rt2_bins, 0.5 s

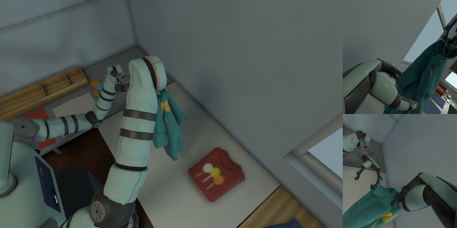R 577 -18 524, 0 0 -100, 67 74 0, 0, tips 8 43 101, 16 27 98, 2 50 109. L 566 89 381, -25 -94 -21, -97 26 0, 61, tips 13 -3 105, 18 -77 106, 4 -76 105. Base. Camera 417 -377 980, 28 49 -83, 84 -54 -3

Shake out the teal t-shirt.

0 129 128 129 128 128 128 255 128 128 128 128 128 128 128 128 128 129 128 128 128 128 128 59 128 128 128 128 128 128 128 128 128 128 128 128
